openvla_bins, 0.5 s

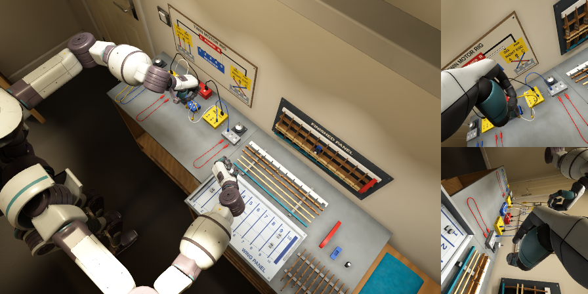R 49 82 1312, 45 -26 85, -72 -68 18, 14, tips 22 34 153, 23 82 155, 8 54 92. L -134 -211 1312, 0 43 90, -70 65 -31, 0, tips 24 -50 134, 28 -66 135, 9 -56 79. Base. Camera 1421, -1 -43 -90

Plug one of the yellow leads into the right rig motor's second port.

115 106 148 128 128 128 31 128 128 128 128 128 128 128 128 128 195 153 114 128 128 128 0 128 128 128 128 128 128 128 128 128 128 128 128
